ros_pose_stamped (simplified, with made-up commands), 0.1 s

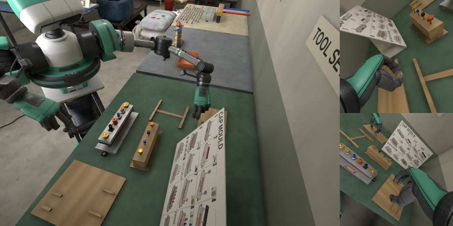R 436 -133 235, 0 1 -100, 71 70 0, 39, tips 14 20 124, 24 74 125, 6 74 125, -10 40 66, -22 39 60. L 540 412 72, 1 0 -100, -73 69 -1, 23, tips 15 -28 124, 24 -66 125, 6 -67 125, -10 -42 57, -22 -41 52. Base. Camera 968 -104 702, -56 46 -70, 60 80 4
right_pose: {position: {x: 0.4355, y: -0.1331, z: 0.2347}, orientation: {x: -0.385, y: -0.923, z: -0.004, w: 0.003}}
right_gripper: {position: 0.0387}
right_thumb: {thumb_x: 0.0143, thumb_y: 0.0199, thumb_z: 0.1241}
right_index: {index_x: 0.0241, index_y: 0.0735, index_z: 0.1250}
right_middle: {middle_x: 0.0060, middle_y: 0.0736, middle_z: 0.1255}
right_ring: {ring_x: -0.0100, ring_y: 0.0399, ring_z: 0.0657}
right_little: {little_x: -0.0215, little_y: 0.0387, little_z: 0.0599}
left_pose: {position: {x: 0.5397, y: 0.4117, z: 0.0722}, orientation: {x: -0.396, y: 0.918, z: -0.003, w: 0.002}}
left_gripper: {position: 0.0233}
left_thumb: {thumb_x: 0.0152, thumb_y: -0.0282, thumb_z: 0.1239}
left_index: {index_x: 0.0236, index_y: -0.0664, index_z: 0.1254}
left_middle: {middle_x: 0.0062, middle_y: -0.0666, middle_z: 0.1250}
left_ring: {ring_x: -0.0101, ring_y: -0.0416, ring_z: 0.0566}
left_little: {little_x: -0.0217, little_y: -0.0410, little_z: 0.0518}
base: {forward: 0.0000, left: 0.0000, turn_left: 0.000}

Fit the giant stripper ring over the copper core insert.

right_pose: {position: {x: 0.4357, y: -0.1331, z: 0.2346}, orientation: {x: -0.385, y: -0.923, z: -0.004, w: 0.003}}
right_gripper: {position: 0.0388}
right_thumb: {thumb_x: 0.0145, thumb_y: 0.0199, thumb_z: 0.1242}
right_index: {index_x: 0.0237, index_y: 0.0742, index_z: 0.1250}
right_ring: {ring_x: -0.0100, ring_y: 0.0399, ring_z: 0.0656}
right_little: {little_x: -0.0213, little_y: 0.0386, little_z: 0.0600}
left_pose: {position: {x: 0.5120, y: 0.3685, z: 0.0839}, orientation: {x: -0.316, y: 0.949, z: -0.005, w: -0.001}}
left_gripper: {position: 0.0084}
left_thumb: {thumb_x: 0.0159, thumb_y: -0.0393, thumb_z: 0.1212}
left_index: {index_x: 0.0227, index_y: -0.0608, index_z: 0.1239}
left_middle: {middle_x: 0.0061, middle_y: -0.0619, middle_z: 0.1234}
left_ring: {ring_x: -0.0106, ring_y: -0.0420, ring_z: 0.0562}
left_little: {little_x: -0.0213, little_y: -0.0409, little_z: 0.0518}
